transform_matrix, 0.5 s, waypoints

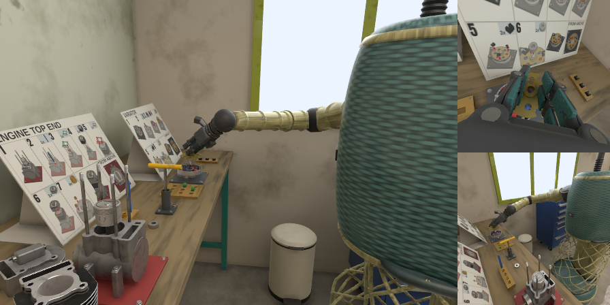R 800 -311 128, 77 -23 -59, -28 -96 0, 27. Base. Camera 164 753 422, 39 -89 -24, -92 -40 2
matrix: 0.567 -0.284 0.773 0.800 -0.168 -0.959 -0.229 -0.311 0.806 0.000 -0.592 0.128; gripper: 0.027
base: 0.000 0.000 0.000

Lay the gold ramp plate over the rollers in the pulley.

matrix: 0.568 -0.287 0.771 0.794 -0.170 -0.958 -0.231 -0.288 0.805 0.001 -0.593 0.124; gripper: 0.017
base: 0.000 0.000 0.001
